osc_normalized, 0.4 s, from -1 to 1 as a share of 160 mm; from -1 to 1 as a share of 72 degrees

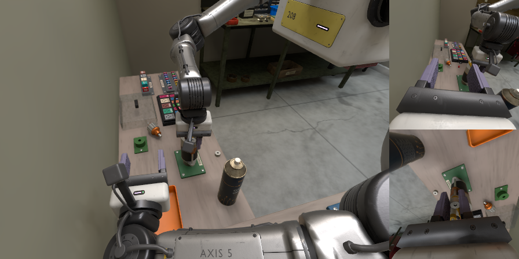R 432 96 169, 0 0 -100, 98 -21 0, 21. L 571 209 268, -12 -99 0, -99 12 0, 62. Base. Camera 542 468 591, -21 -69 -69, -96 27 3

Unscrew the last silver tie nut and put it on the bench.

[-0.062, -0.019, 0.001, 0.000, 0.000, 0.705, 1.00, 0.000, 0.000, 0.000, 0.000, 0.000, 0.000, -0.32, 0.000, 0.000, 0.000]
